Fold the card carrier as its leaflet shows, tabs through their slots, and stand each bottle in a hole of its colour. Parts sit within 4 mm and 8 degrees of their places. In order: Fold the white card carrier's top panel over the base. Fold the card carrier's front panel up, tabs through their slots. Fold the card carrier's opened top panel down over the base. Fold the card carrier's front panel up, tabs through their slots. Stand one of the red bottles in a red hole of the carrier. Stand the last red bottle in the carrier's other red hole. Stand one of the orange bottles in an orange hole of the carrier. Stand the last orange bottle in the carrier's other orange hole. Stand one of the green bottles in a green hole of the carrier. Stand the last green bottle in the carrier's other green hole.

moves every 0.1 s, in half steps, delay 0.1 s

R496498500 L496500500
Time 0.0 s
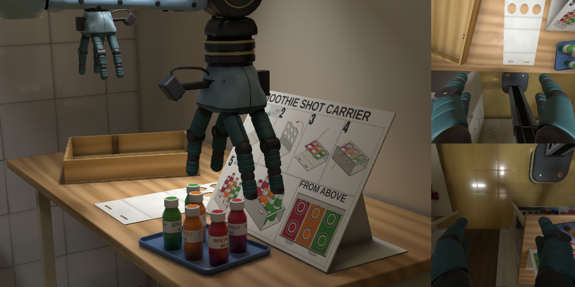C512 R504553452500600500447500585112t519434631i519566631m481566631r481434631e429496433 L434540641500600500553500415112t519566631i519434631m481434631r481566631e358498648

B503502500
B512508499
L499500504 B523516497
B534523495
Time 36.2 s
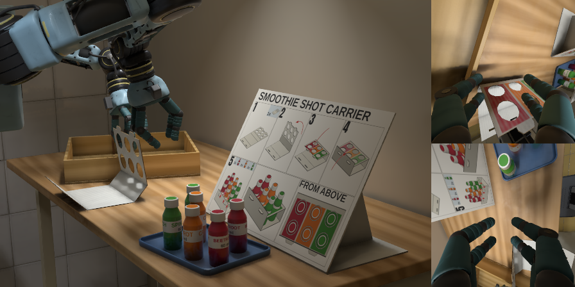C512 R469573611528596510411529464025t519480631i519521631m481521631r481480631e480496538 L446589682525588459547453426066t518541631i519459631m481459631r481541631e358521705

R419502606510500484500 L468456563
R420500604507500486500 L467462554
R424502599507500486500 L476474532
R430502592509498486500
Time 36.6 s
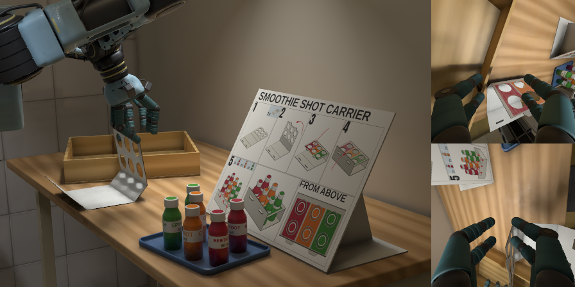C512 R454573631537592514415540466025t519480631i519521631m481521631r481480631e471496566 L442582693525588460547452426066t518541631i519459631m481459631r481541631e353520705

R444502576508498488500
R456500559
R473498535504500495500
hold
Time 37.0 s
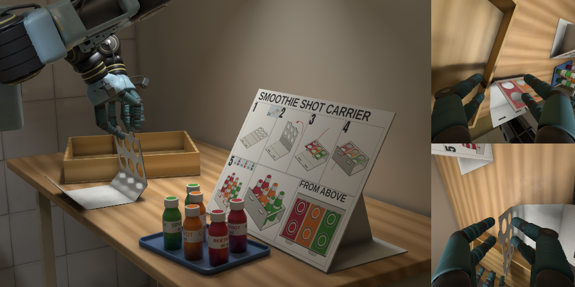C512 R446573643543589516418546467025t519480631i519521631m481521631r481480631e465497576 L442581694525588460547453426066t518541631i519459631m481459631r481541631e353520705

hold
R499500497
hold
hold
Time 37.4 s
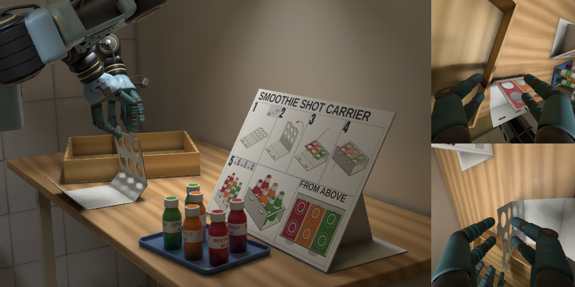C512 R445573645544588517418547467025t519480631i519521631m481521631r481480631e463498578 L442581694525588460547453426066t518541631i519459631m481459631r481541631e353520704

hold
hold
R499498496 L499498496
hold
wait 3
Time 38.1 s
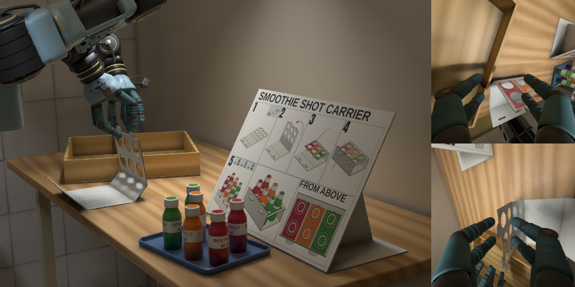C512 R445573645544588517418547467025t519480631i519521631m481521631r481480631e463498578 L442581694525588460547453426066t518541631i519459631m481459631r481541631e353520705

R499498508499498504500
R497498522497494509500
R495498540495490515500
R493500552491488520500
R492502561490488524500
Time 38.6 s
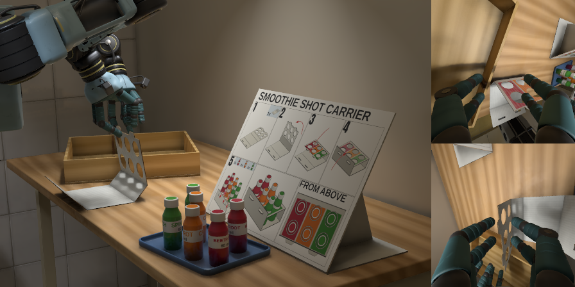C512 R444573649540590517417543464025t519480631i519521631m481521631r481480631e463499579 L442581694525588460547453426066t518541631i519459631m481459631r481541631e353520705

R494506559490488524500
R497518546494490519500
R500532530495492513500
R502540513
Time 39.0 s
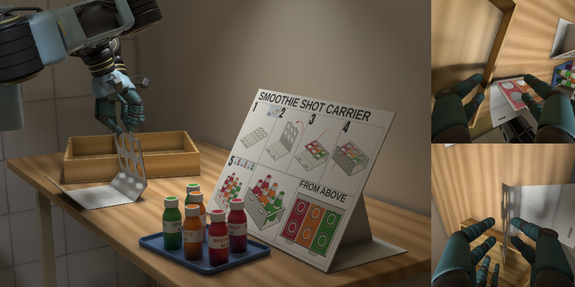C512 R443574658526596512415529457025t519480631i519521631m481521631r481480631e460505583 L442581694525588460547453426066t518541631i519459631m481459631r481541631e353520705

R502536505
R503524499
R501512498502500501500
L499498497
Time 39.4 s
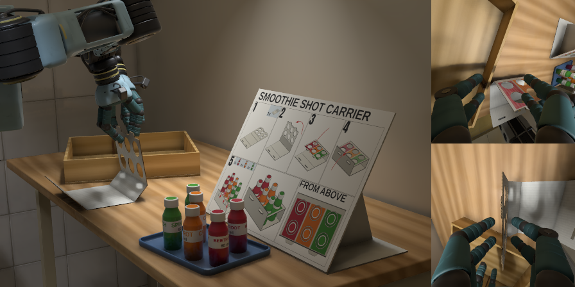C512 R444581661523597512415526454025t519480631i519521631m481521631r481480631e460510585 L442581694525588460547453426066t518541631i519459631m481459631r481541631e353520704

hold
hold
Rt500504500i500495500m500495500r500505500 Lt500494500i500505500m500506500r500494500
Lt500490500m500510500r500490500
Rt500504500i500495500m500495500 Lt500495500i500505500m500505500r500495500
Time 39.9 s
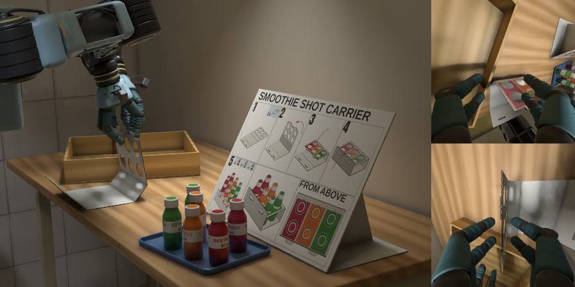C512 R443581661523597512415526455024t519480631i519520631m481520631r481481631e460510585 L442581694525588460547453426064t518540631i519460631m481460631r481540631e353520705

Rt500504500i500495500m500495500r500505500 Lt500495500i500505500m500505500r500495500
Rt500504500i500495500m500495500r500505500 Li500505500m500503500r500497500
Rt500504500i500495500m500495500r500505500 Lt500498500i500502500
Rt500504500i500495500m500495500r500505500 Lt500494499i500509499m500510498r500490498
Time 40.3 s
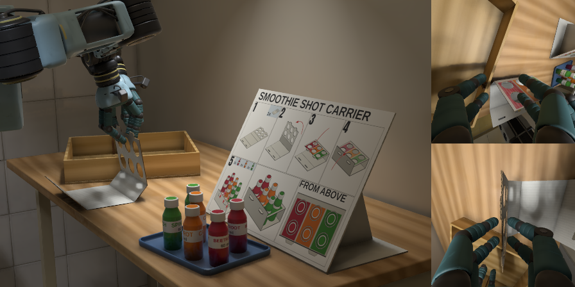C512 R444581661523597512415526455011t519486631i519513631m481513631r481487631e460510585 L442581694525588460547453426049t518532631i519466631m481468631r481532631e353520705

Rt500504500i500495500m500495500r500505500 Lt500499500i500502500m500501500r500499500
Rt500504500i500495500m500495500r500505500 Lm500499500
Rt500504500i500495500m500495500r500505500
R504498495t500504500i500495500m500498500r500501500
